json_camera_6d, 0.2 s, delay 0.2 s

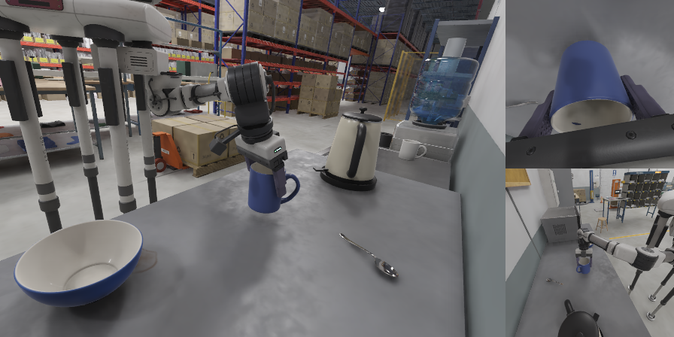R 33 33 557, 20 81 55, -61 -34 72, 79. Camera 321, 8 -93 -37
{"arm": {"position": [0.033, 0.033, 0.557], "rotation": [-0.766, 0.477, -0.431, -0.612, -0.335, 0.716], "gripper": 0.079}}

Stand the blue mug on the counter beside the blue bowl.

{"arm": {"position": [-0.064, 0.039, 0.516], "rotation": [-0.706, 0.505, -0.497, -0.686, -0.313, 0.657], "gripper": 0.069}}
